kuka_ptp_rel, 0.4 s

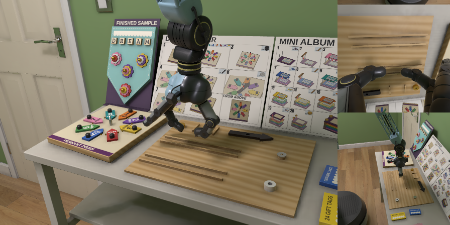R joints 39 52 9 104 -7 26 -104, 618 -318 80, 2 8 -100, 21 97 8, 34, tips 0 -30 158, 30 122 159, 0 27 161, -30 125 157. Torso joints 637. Camera -135 -589 495, 84 36 -40, 36 -93 -8

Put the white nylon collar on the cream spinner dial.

PTP_REL {A1 10.27, A2 1.58, A3 1.23, A4 -3.94, A5 -2.13, A6 3.31, A7 -7.92}
